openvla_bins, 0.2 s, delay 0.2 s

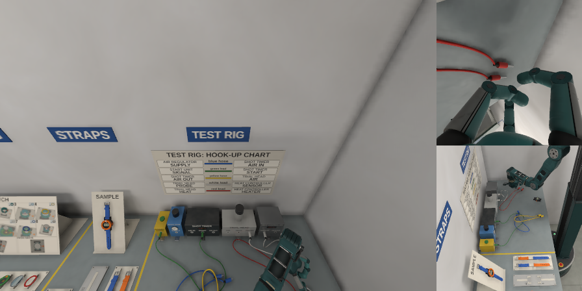R 356 569 617, 55 83 9, 61 -33 -72, 31, tips 0 24 114, 21 12 137, -20 12 137. Base. Head 0 33. Camera 1668, 0 -84 -55

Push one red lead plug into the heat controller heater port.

128 132 131 133 112 131 59 128 128 128 128 128 128 128 128 128 128 128 128 128 128
